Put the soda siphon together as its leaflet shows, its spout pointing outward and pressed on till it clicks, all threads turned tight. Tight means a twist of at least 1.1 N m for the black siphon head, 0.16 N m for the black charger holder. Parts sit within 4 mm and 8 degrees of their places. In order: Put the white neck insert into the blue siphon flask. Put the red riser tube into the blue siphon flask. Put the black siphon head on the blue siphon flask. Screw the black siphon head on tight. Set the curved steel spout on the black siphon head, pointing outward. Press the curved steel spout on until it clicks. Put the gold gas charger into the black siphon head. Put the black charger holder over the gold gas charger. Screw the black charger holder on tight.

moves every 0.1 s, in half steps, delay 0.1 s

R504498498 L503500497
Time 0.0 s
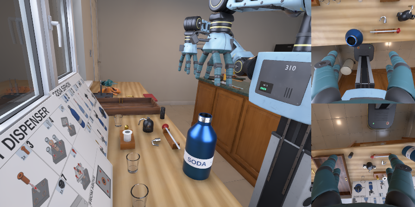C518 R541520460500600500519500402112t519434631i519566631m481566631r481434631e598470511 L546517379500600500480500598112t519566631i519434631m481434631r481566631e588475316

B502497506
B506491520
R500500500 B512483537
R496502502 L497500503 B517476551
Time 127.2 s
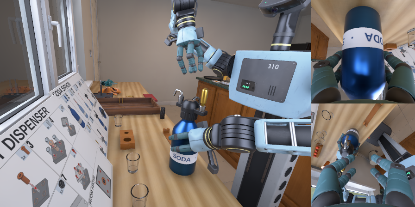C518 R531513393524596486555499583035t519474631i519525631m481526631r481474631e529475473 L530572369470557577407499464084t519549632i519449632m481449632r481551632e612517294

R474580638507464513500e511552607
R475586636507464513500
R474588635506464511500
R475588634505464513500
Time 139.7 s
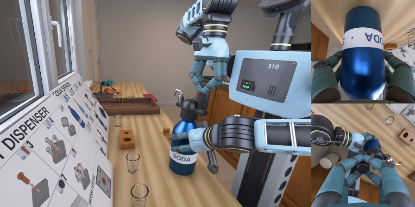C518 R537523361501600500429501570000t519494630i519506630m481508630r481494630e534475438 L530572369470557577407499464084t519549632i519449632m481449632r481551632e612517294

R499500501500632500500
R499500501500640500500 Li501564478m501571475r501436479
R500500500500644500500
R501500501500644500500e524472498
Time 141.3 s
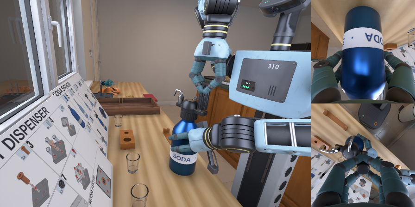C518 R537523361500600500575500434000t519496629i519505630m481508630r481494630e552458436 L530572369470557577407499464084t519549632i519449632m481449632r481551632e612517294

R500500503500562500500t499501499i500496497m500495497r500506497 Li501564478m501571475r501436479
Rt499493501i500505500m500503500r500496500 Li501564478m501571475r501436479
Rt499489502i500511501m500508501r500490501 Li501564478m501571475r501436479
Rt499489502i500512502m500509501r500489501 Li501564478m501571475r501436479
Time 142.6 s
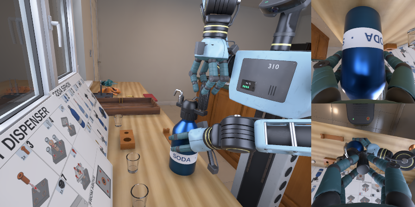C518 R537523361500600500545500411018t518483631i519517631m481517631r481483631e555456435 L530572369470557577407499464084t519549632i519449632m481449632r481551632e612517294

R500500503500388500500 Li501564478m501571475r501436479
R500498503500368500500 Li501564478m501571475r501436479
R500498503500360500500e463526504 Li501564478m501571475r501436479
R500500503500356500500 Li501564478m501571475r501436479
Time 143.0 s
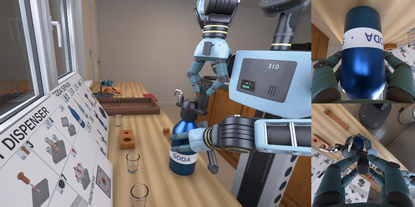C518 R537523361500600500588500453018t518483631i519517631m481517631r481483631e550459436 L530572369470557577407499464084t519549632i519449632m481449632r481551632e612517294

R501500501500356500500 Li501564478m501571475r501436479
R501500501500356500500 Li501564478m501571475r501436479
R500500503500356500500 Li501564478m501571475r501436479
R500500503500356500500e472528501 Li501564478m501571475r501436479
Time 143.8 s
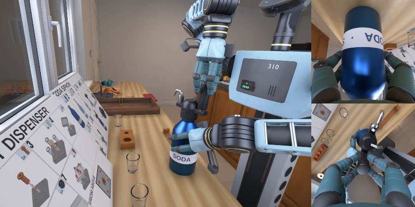C518 R537523361500600501543500590018t518483631i519517631m481517631r481483631e540468438 L530572369470557577407499464084t519549632i519449632m481449632r481551632e612517294

R500498503499356499500e480526498 Li501564478m501571475r501436479
R500500503500356500500 Li501564478m501571475r501436479
R500500503500354500500 Li501564478m501571475r501436479
R500500503500354500500 Li501564478m501571475r501436479
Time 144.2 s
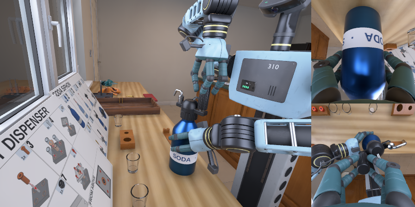C518 R537523361500600500464500593018t518483631i519517631m481517631r481483631e536472438 L530572369470557577407499464084t519549632i519449632m481449632r481551632e612517294

R500500503499356499500 Li501564478m501571475r501436479
R500500503499356499500e486524498 Li501564478m501571475r501436479
R500500503500356500500 Li501564478m501571475r501436479
R501500501500354500500 Li501564478m501571475r501436479
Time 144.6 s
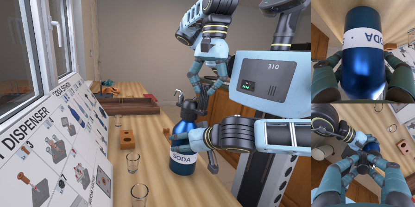C518 R537523361500600500408500539018t518483631i519517631m481517631r481483631e533477437 L530572369470557577407499464084t519549632i519449632m481449632r481551632e612517294

R501500501500354500500 Li501564478m501571475r501436479
R501500501500354500500 Li501564478m501571475r501436479
R500500503500356500500e491520495 Li501564478m501571475r501436479
R500500503500356500500 Li501564478m501571475r501436479
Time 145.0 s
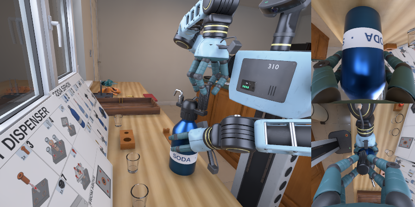C518 R537523361500600500409500459018t518483631i519517631m481517631r481483631e532481436 L530572369470557577407499464084t519549632i519449632m481449632r481551632e612517294

R500498503500358500500t500505500i500495500m500495500r500504500 Li501564478m501571475r501436479
R500500503500376500500 Li501564478m501571475r501436479
R500500503500402500500t500505500i500495500m500495500r500504500 Li501564478m501571475r501436479
R500500503500438500500t500505500i500495500m500495500r500504500 Li501564478m501571475r501436479
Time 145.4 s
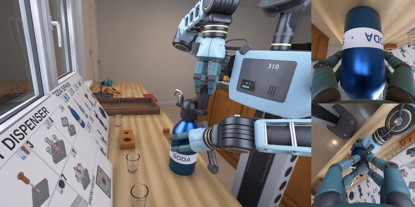C518 R537523361500600500461500408010t518487631i519513631m481513631r481486631e530484436 L530572369470557577407499464084t519549632i519449632m481449632r481551632e612517294

Rt500505500i500495500m500495500r500504500 Li501564478m501571475r501436479
Rt500499500i500495500m500495500r500505500 Li501564478m501571475r501436479
Ri500495500m500500499r500499500 Li501564478m501571475r501436479
Rt500502499i500498499m500497499r500502499 Li501564478m501571475r501436479
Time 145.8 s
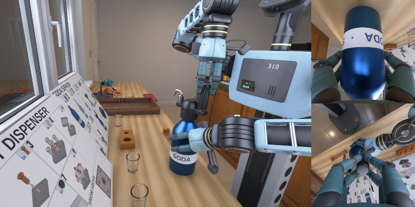C518 R537523361500600500480500402004t519489631i519509632m481510632r481489632e530485436 L530572369470557577407499464084t519549632i519449632m481449632r481551632e612517294

Rt500507498i500494497m500493497r500507497 Li501564478m501571475r501436479
R500500503500512500500t500510497i500490495m500488495r500513495 Li501564478m501571475r501436479
R500500503500534500500t500507498i500491496m500490496r500510496 Li501564478m501571475r501436479
R500498503500566500500 Li501564478m501571475r501436479
R500498503500600500500m500491496e507482504 Li501564478m501571475r501436479
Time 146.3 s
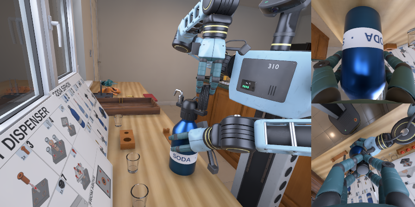C518 R537523361500600500474500404000t519493630i519507631m481507631r481492630e530485436 L530572369470557577407499464084t519549632i519449632m481449632r481551632e612517294

R500498503500624500500t500505498i500492496r500508497 Li501564478m501571475r501436479
R500498503500638500500t499506497i500490495m500490495r500509496 Li501564478m501571475r501436479
R501498501500642500500t499507497i500489495m500489495r500510495 Li501564478m501571475r501436479
R500498503499644501500m500488495r500511495 Li501564478m501571475r501436479
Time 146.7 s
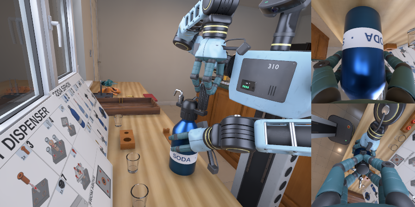C518 R537523361500600501423500436000t519493630i519506630m481507630r481492630e531482436 L530572369470557577407499464084t519549632i519449632m481449632r481551632e612517294

R501498501499646501500i500489495e511476505 Li501564478m501571475r501436479
R500498503499646501500 Li501564478m501571475r501436479
R501498501500646500500 Li501564478m501571475r501436479
R501498501499646499500 Li501564478m501571475r501436479
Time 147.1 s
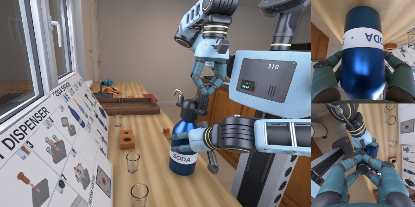C518 R537523361500600500401500512000t519493630i519506630m481506631r481492630e533478437 L530572369470557577407499464084t519549632i519449632m481449632r481551632e612517294

R501498501500646500500e514476502 Li501564478m501571475r501436479
R501498501499646501500 Li501564478m501571475r501436479
R501498501500646500500 Li501564478m501571475r501436479
R500498503499646501500e520472502 Li501564478m501571475r501436479
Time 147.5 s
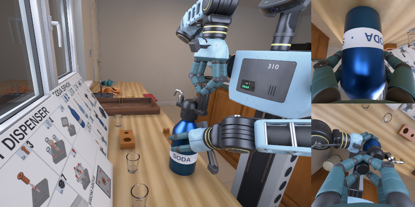C518 R537523361500600500440500580000t519494630i519506630m481506631r481493630e535475437 L530572369470557577407500464084t519549632i519449632m481449632r481551632e612517294

R500498503500646500500 Li501564478m501571475r501436479
R500498503500646500500 Li501564478m501571475r501436479
R500498503500646500500 Li501564478m502571475r501436479
R500498503500646500500e525470496 Li501564478m502571475r501436479
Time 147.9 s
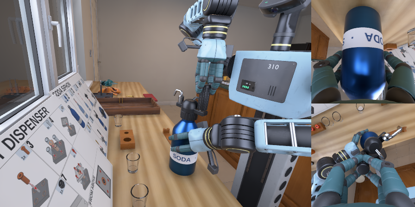C518 R537523361500600500517500599000t519494630i519506630m481506631r481493630e538470438 L530572369470557577407499464084t519549632i519449632m481449632r481551632e612517294

R501498501500646500500 Li501564478m502571475r502436479
R501498501500646500500 Li501564478m502571475r502436479
R500498500500646500500 Li501564478m502571475r502436479
R500498503500644500500 Li501564478m502571475r502436479
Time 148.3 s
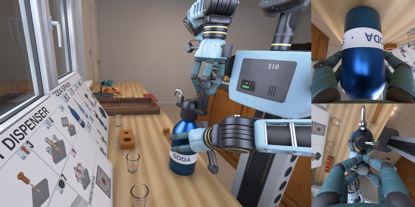C518 R537523361500600500583500555000t519494630i519506630m481506631r481493630e542465438 L530572369470557577407499464084t519549632i519449632m481449632r481551632e612517294

R500498503500644500500e537472491 Li501564478m502571475r502436479
R500498503500646500500 Li501564478m502571475r502436479
R500498503500646500500 Li501564478m502571475r502436479
R499498501500646500500 Li501564478m502571475r502436479
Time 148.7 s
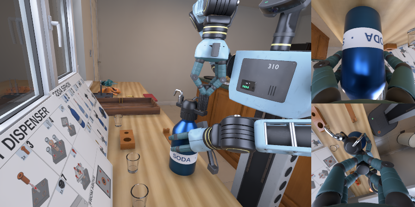C518 R537523361500600500598500478000t519494630i519505630m481506631r481493630e547461437 L530572369470557577407500464084t519549632i519449632m481449632r481551632e612517294

R500498503500634500500 Li501564478m502571475r502436479
R500498503500612500500 Li501564478m502571475r502436479
R500498503500580500500t500505498i500491496m500490495r500509496 Li501564478m502571475r502436479
R500498503500546500500t500499499i500499498m500498498r500502498 Li501564478m502571475r502436479
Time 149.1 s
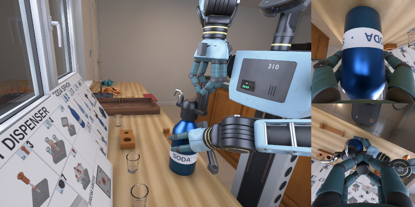C518 R537524361500600500556500417000t519494630i519505630m481506631r481493630e553457436 L530572369470557577407500464084t519549632i519449632m481449632r481551632e612517294

Rt500492501i500508501m500507500r500494501 Li501564478m502571475r502436479
Rt499490501i500511501m500510501r500491501 Li501564478m502571475r502436479
Rt499490501i500511501m500511501r500491501 Li501564478m502571475r502436479
Ri500510501m500510501r500493501 Li501564478m502571475r502436479
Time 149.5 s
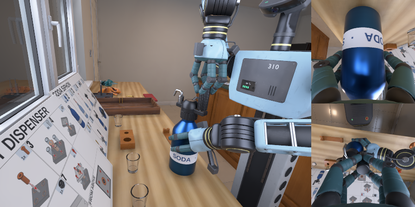C518 R537523361500600500538500408006t519488631i519510630m481510630r481489630e555457435 L530572369470557577407499464084t519549632i519449632m481449632r481551632e612517294

Rt500498500i500505500m500504500r500498500 Li501564478m502571475r502436479
Ri500501500m500501500 Li501564478m502571475r502436479
Rt500501500i500499500m500498500 Li501564478m502571475r502436479
Ri500498500 Li501564478m502571475r502436479
R500500503500488500500m500499500 Li501564478m502571475r502436479
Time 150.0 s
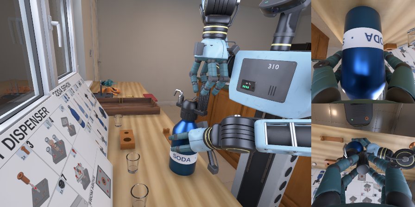C518 R537523361500600500538500408019t518483631i519518631m481517631r481483631e555457435 L530572369470557577407499464084t519549632i519449632m481449632r481551632e612517294

R500500503500466500500 Li501564478m502571475r502436479
R500500503500434500500 Li501564478m502571475r502436479
R500498503500402500500 Li501564478m502571475r502436479
R500498503500378500500 Li501564478m502571475r502436479
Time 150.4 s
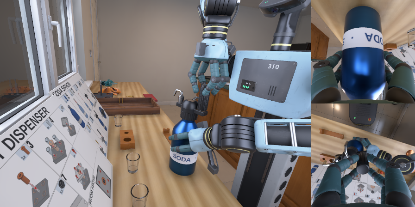C518 R537523361500600500558500419017t518483631i519517631m481517631r481483631e553457435 L530572369470557577407499464084t519549632i519449632m481449632r481551632e612517294

R500498503500364500500e465522505 Li501564478m502571475r502436479
R500500503500358500500 Li501564478m502571475r502436479
R500500503500356500500 Li501564478m502571475r502436479
R500500503500356500500 Li501564478m502571475r502436479
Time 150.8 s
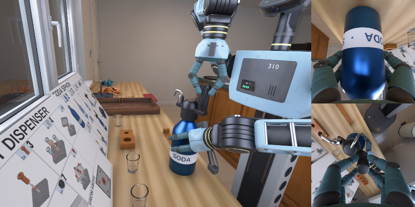C518 R537523361500600500598500480017t518483631i519516631m481517631r481483631e548461437 L530572369470557577407499464084t519549632i519449632m481449632r481551632e612517294

R500500503500356500500 Li501564478m502571475r502436479
R500500503500356500500 Li501564478m502571475r502436479
R500498503500356500500e473528502 Li501564478m502571475r502436479
R500500503500356500500 Li501564478m502571475r502436479
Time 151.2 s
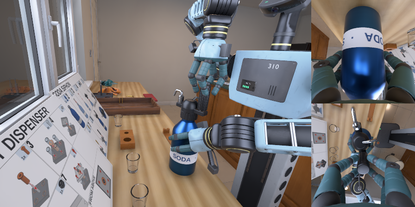C518 R537523361500600500582500557017t518483631i519516631m481517631r481483631e542465437 L530572369470557577407499464084t519549632i519449632m481449632r481551632e612517294

R500500503499354499500 Li501564478m502571475r502436479
R500500503499354499500 Li501564478m502571475r502436479
R500500503499356499500e480526501 Li501564478m502571475r502436479
R500500503500356500500 Li501564478m502571475r502436479
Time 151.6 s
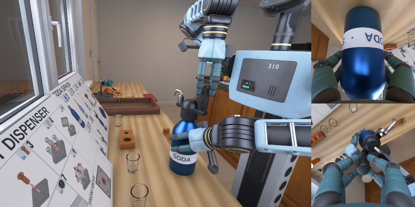C518 R537523361500600500516500599017t518483631i519516631m481517631r481483631e538470438 L530572369470557577407499464084t519549632i519449632m481449632r481551632e612517294

R500498503499356501500 Li501564478m502571475r502436479
R500498503500356500500 Li501564478m502571475r502436479
R500500503500356500500 Li501564478m502571475r502436479
R500500503500356500500 Li501564478m502571475r502436479
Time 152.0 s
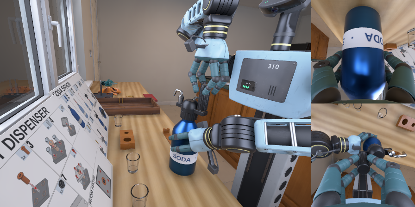C518 R537523361500600500440500580017t518483631i519516631m481517631r481483631e535474437 L530572369470557577407499464084t519549632i519449632m481449632r481551632e612517294

R500500503500354500500e487524496 Li501564478m502571475r502436479
R500500503500354500500 Li501564478m502571475r502436479
R500500503500354500500 Li501564478m502571475r502436479
R500500503499356499500 Li501564478m502571475r502436479
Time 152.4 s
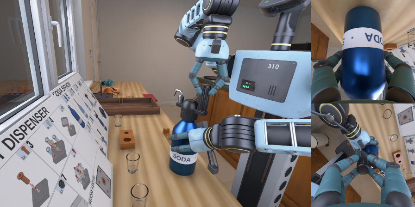C518 R537523361500600500401500511017t518483631i519516631m481517631r481483631e533478437 L530572369470557577407499464084t519549632i519449632m481449632r481551632e612517294

R500500503499356499500 Li501564478m502571475r502436479
R500500503500356500500e493518496 Li501564478m502571475r502436479
R500500503500356500500 Li501564478m502571475r502436479
R500500503500368500500t500504500i500495500m500495500r500505500 Li501564478m502571475r502436479
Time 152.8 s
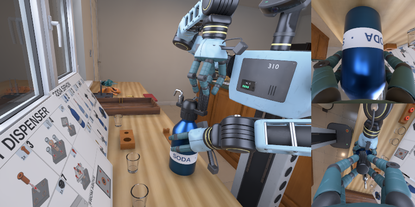C518 R537523361500600500423500436017t518483631i519516631m481517631r481483631e531482436 L530572369470557577407499464084t519549632i519449632m481449632r481551632e612517294

R502500504500388500500 Li501564478m502571475r502436479
R500500503500420500500t500505500i500495500m500495500r500505500 Li501564478m502571475r502436479
R500500503500454500500t500505500i500495500m500495500r500505500 Li501564478m502571475r502436479
Rt500505500i500495500m500495500r500505500 Li501564478m502571475r502436479
